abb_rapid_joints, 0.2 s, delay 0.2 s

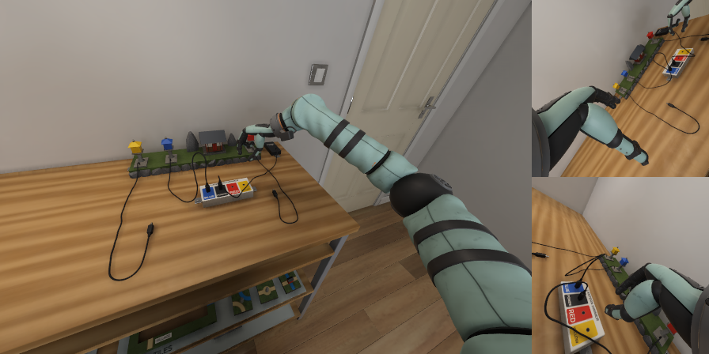R joints 89 53 -47 74 121 -69 10, 660 -100 149, 2 35 -94, 66 70 27, 12, tips 13 22 105, 13 57 105, 6 36 62. L joints 127 94 -66 110 139 -110 75, 456 271 311, 0 0 -100, -99 16 0, 81, tips 13 10 103, 18 -89 104, 3 -90 105. Torso joints 160. Base. Camera 210 -24 407, 77 -24 -59, -26 -96 6
T_ROB_R: MoveAbsJ [88.8,53.2,-47.0,74.5,121.5,-68.5,10.3], vmax, fine, tool0;
T_ROB_R: g_MoveTo 12.2;
T_ROB_R: Set_thumb [13.0,21.8,104.6];
T_ROB_R: Set_index [12.7,57.2,105.2];
T_ROB_R: Set_middle [5.6,36.2,61.8];
T_ROB_L: MoveAbsJ [127.1,94.4,-65.8,110.0,139.1,-110.0,75.0], vmax, fine, tool0;
T_ROB_L: g_MoveTo 80.6;
T_ROB_L: Set_thumb [12.7,10.3,103.3];
T_ROB_L: Set_index [17.8,-89.0,104.3];
T_ROB_L: Set_middle [3.4,-89.5,105.2];
Set_torso [160.1];
Set_base [0.0,0.0,0.0];

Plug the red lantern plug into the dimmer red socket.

T_ROB_R: MoveAbsJ [85.1,58.3,-43.6,81.4,120.0,-70.9,-2.4], vmax, fine, tool0;
T_ROB_R: Set_thumb [13.2,22.5,104.2];
T_ROB_R: Set_index [12.6,56.8,105.1];
T_ROB_R: Set_middle [5.5,36.2,62.0];
Set_base [0.0,-0.2,0.0];
